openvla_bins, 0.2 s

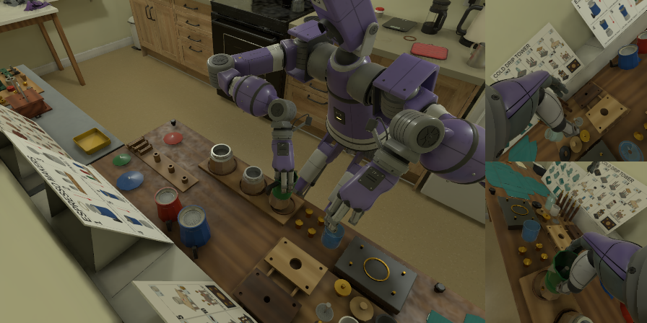R 138 61 929, 6 74 67, -8 67 -73, 58, tips 11 10 124, 25 82 125, 6 83 125, -10 43 55. L 226 116 639, 0 71 70, 81 -41 42, 75, tips 15 -2 124, 24 -92 126, 6 -91 125, -10 -41 66. Base. Camera 832, 0 -72 -70

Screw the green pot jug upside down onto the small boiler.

130 129 129 121 137 119 114 128 128 128 128 128 128 128 128 128 128 128 128 128 128 128 128 128 128 197 128 128 128 128 128 128 128 128 128 128 128 128 128 128 128
